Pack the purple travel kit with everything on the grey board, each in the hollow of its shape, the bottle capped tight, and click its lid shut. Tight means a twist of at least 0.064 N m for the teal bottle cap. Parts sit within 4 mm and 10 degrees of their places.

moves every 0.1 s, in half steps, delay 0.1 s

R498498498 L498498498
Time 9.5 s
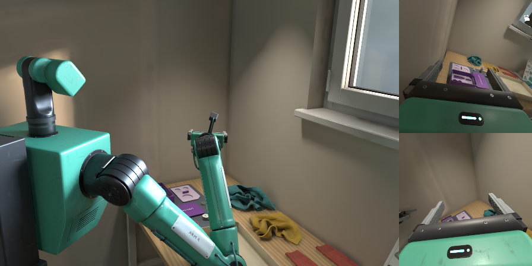C517 R510600574504507600600503496110e522673470 L399645639594508534535481408110e305692555

R498494498 L498494498
R498482498e500484502 L500482498e502484502
R500466498e498468500 L500466498e502466500
R499450496e500454502 L498452498e500454502
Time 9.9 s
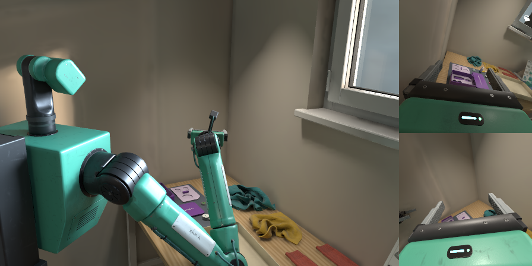C517 R510597574504507600600503496110e522672470 L399642639594508534535481408110e305691555

R497442496e507448507 L498444498e499452508
R498446498e505450505 L498448498e501454506
R498454500e500456502 L500454498e502456502
R498456498e498458500 L500456498e502456500
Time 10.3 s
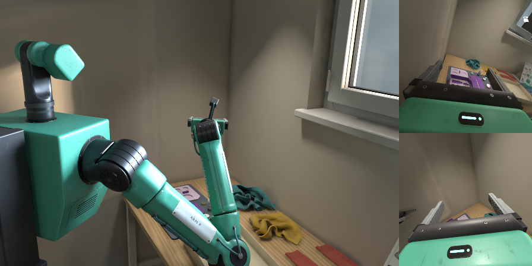C517 R510587574504507600600503496110e523662471 L399632639594508534535481408110e305681556

R497454496e500456500 L498452498e500456502
R497456496e500458500 L498454498e500458502
R498458498e498460500 L498458498e502458500
R498468498e491468493 L500470498e501460492
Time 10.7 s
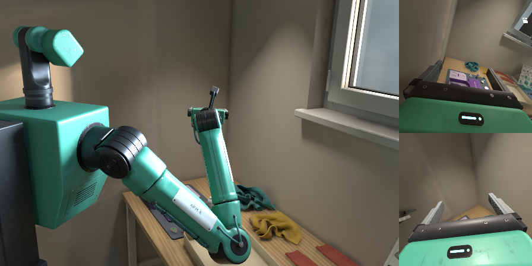C517 R510578573504507600600503496110e523652471 L399622639594508534535481408110e305672556

L498486498e501478494
hold
hold
hold
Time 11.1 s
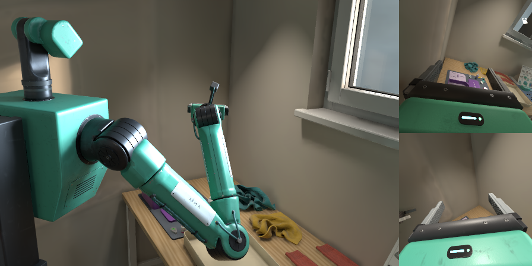C517 R509575573504507600600503496110e521649469 L399620639594508534535481408110e305667555

hold
L500508488497498509500
L501522473493498519500
L504546453488496537500
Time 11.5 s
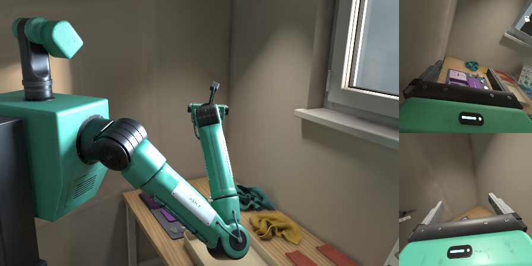C517 R510575574504507600600503496110e522648470 L399621638593512535536481409110e305667555

L505564436483496552500
R500498498 L503578422478494563500e482482523
L500582419475492567500
L499586415476492569500
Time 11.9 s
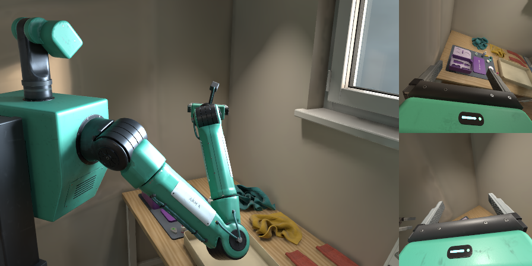C517 R510575574504507600600503496110e522648470 L400636624580550534547485413110e299664557

L496580418477492567500
L495568426480494558500
L496552440482496548500e524476557
L496536456486498535500e511470553
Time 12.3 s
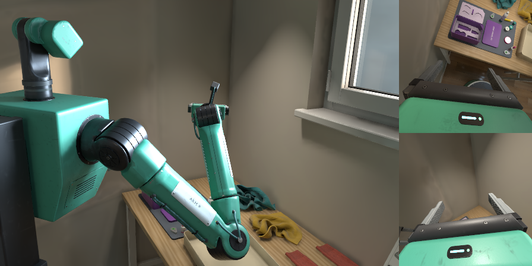C517 R510575574504507600600503496110e522648470 L400651608548583527556495418110e303661566

L494522475492498522500e505476538
L496510487e503490516
L497502494498500502500
hold
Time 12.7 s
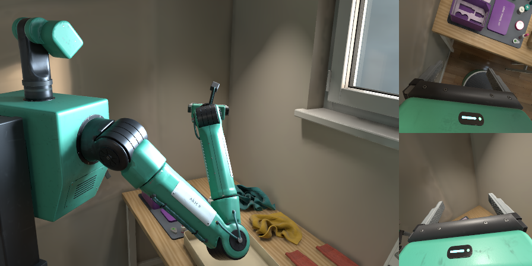C517 R510575574504507600600503496110e522648470 L400656604535591524558499419110e304657573

hold
L500498498
hold
hold
L497496496
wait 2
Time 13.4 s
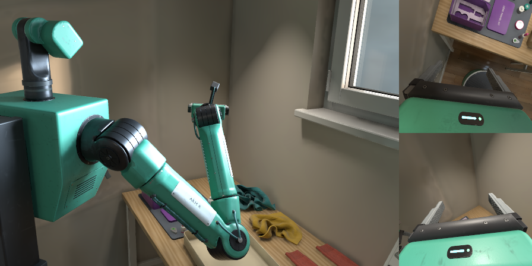C517 R510575574504507600600503496110e522648470 L400656604535591523558498419110e304657574

hold
B502496503
B508485510
B515470520
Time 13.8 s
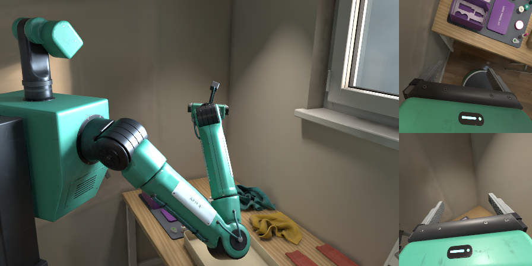C517 R510575574503507600600503497110e522648470 L399655603535591524559498419110e305657574

B520460527
B520459528
B517466523
B510481513
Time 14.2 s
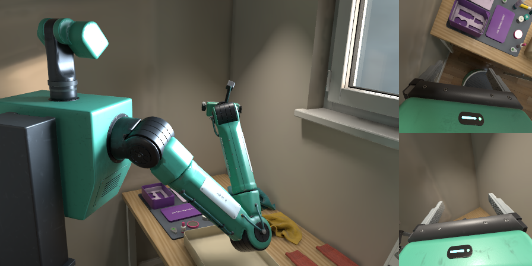C517 R522576585496508600600503504110e538648481 L410656606533591526564499423110e315657569

hold
hold
hold
hold
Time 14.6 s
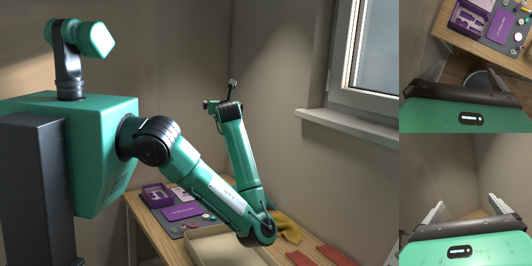C517 R521574587494507600600502506110e544648485 L408655606533591527565498424110e317657568

hold
hold
hold
hold
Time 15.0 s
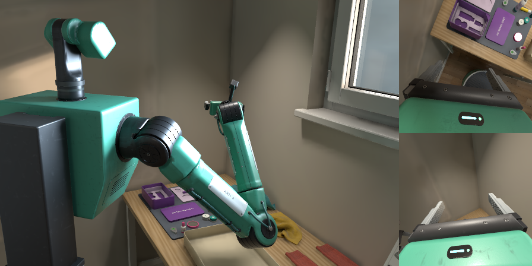C517 R523575587494507600600503505110e544648485 L410655607533591526565499424110e318657568

hold
hold
R500516502496498499500
R501538506489498496500
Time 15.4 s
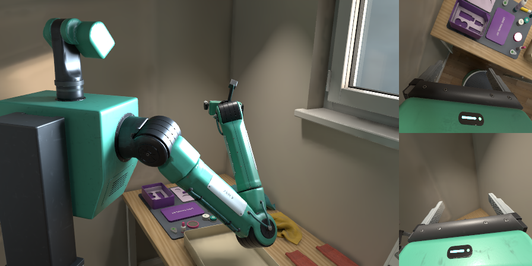C517 R522575587494508600600503506110e544648485 L410655606533591527565498424110e318657568

R502572510480496491500
R503600516472492489497
R503620520467490485500
R505626519465490486490
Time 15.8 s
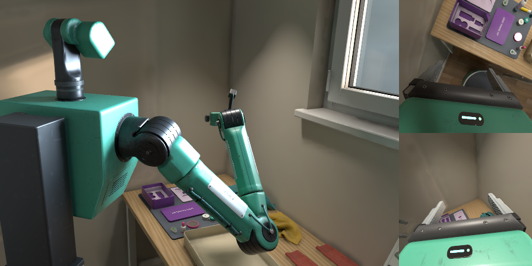C517 R523592590491524597599498510107e544649478 L410655606533591527565498424110e318657568

R505626519463488486500
R505624519463488486491
R505626519465486486500
R505626517465486488490
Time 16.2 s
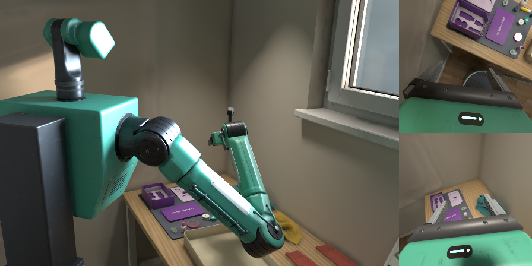C517 R525619595487549586598491520088e546646472 L410655606533591527565498424110e318657568

R503624516465486488500
R505626515465484488490
R505622517465484488500
R505624517466484490490e496506545
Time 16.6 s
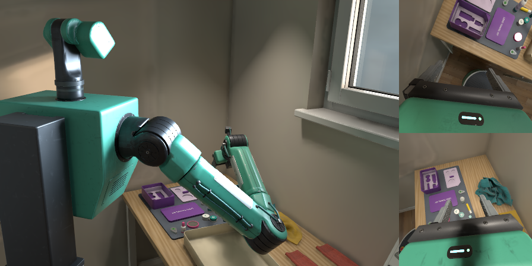C517 R526646599483570570594489533068e548643474 L410655606533591527565499424110e318657568

R505622517466482490500e489512551
R505622515466482490490e487512555
R505622515466482492500e484512562
R506616513466482492490e483514564
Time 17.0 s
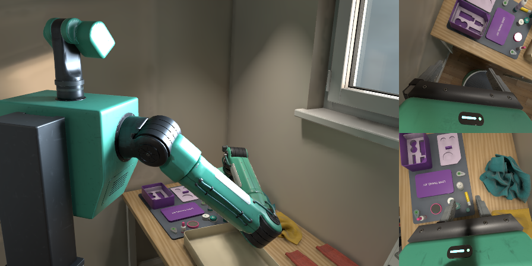C517 R528673602481586548588493547048e547645484 L410655606533591527565499424110e318657568

R504600511470484493500e480512560
R500584512477488496484
R497556509489494498500
R497536507496498499500
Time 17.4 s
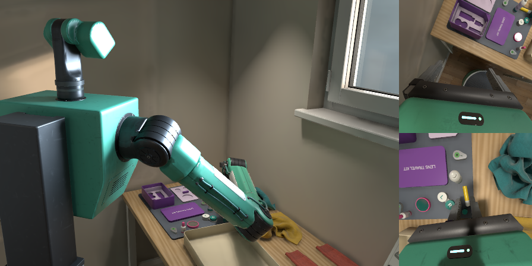C517 R528694605480594528582500557022e543647496 L410655607533591527565498424110e318657568

R496516503
hold
hold
hold
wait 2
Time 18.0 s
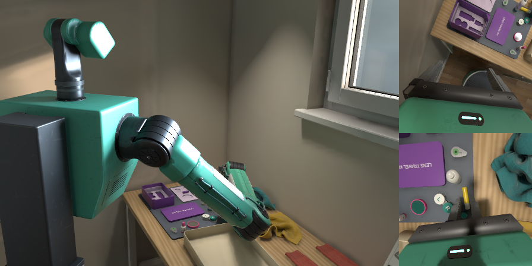C517 R528697606481594528582500557022e542648498 L410655606533591527565498424110e318657568

hold
hold
hold
R499496496
hold
hold
R498498498
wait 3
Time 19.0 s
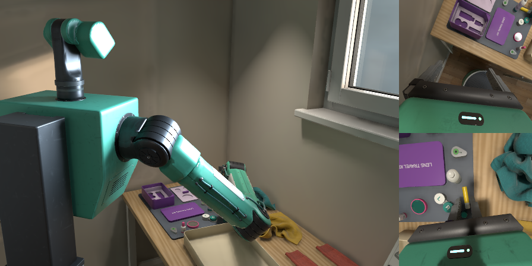C517 R528697606481594528582500557022e542648497 L410655606533591527565498424110e318657568

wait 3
R496508503
R495520505
R493526507502500498500
R495526507
R495520505
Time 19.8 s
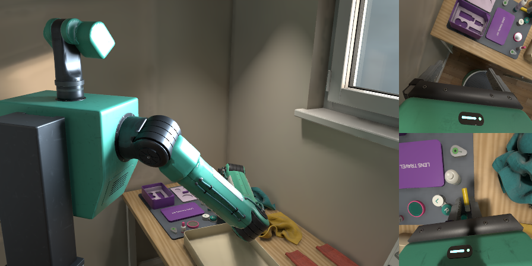C517 R527700607481594528582500557022e540649498 L410655606533591527565498424110e318657568

R494512503
hold
hold
hold
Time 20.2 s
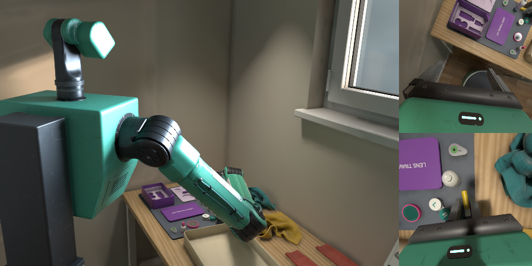C517 R527704608481594528582499557022e539650499 L410655606533591527565498424110e318657568

R500498498500500500488
hold
hold
hold
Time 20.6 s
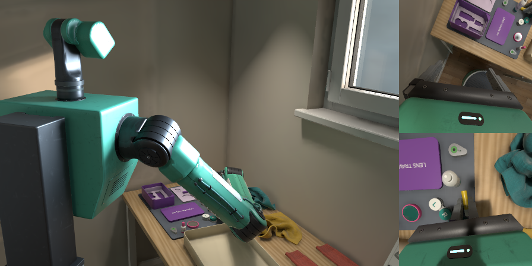C517 R527704608481594528582499557013e539650499 L410655606533591527565498424110e318657568

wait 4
R500482498
R500462498
R500434498
R498418498e514484508
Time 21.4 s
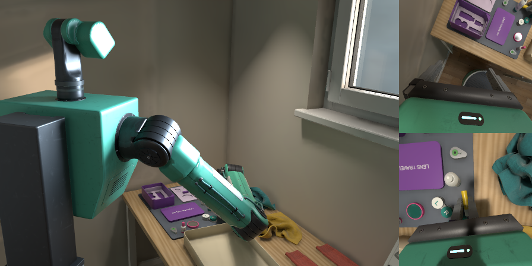C517 R527699608481594528582499557013e540649499 L410655606533591527565498424110e318657568

R496408499
R486416500
R451438513500502500500
R413470525500504500500
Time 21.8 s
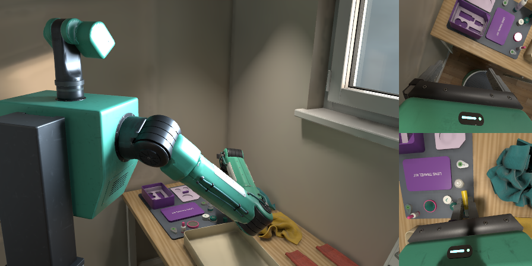C517 R525681608482594528582499557013e544645501 L410655606533591527565498424110e318657568

R388490532500504500500e451528555
R384496534500506500500
R382498533500506500500
R384496532500506500500
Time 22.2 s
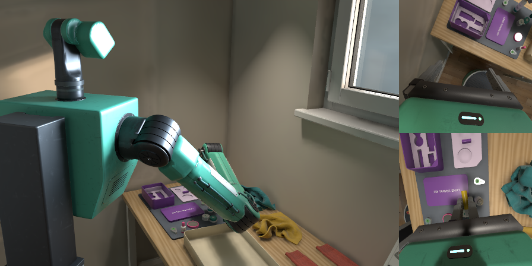C517 R502680615483594529585499553013e536650510 L410655607533591526565498424110e318657568

R384496532500506500500e433520558
R386498532e429520557
R380498533502504502500
R386498532502506500500
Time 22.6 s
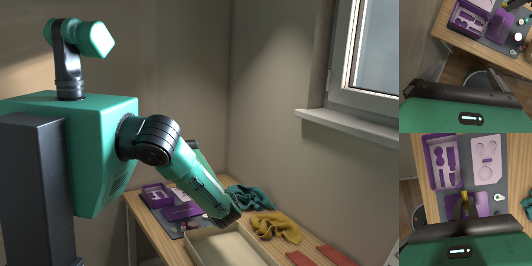C517 R478680622484594529586499550013e522654522 L410655606533591527565498424110e318657568

R390496531500506500500
R397500528500506500500e427504549
R424518519e442508528
R457536512e463510509
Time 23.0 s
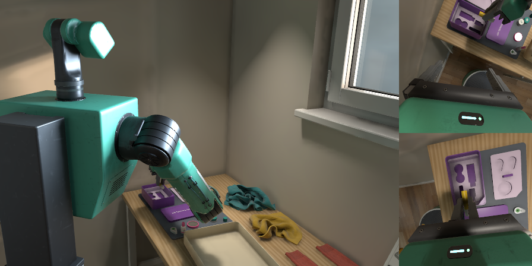C517 R455680629485594530588499547013e508655534 L409655607533591526565498424110e318657568

R482550503
R496556499
R502546498
R502534498
